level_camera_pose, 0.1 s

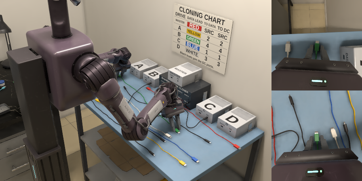R 196 979 1250, 20 91 -37, -88 0 -48, 24. L -120 979 1835, -20 91 37, 87 0 49, 24. Base. Camera 995, -1 52 86, 100 1 0
R549745562520591463412500452024 L470745709480591537587500549024 B500500500

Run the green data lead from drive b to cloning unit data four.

R549745562520591463412500452000 L470745709480591537587500549000
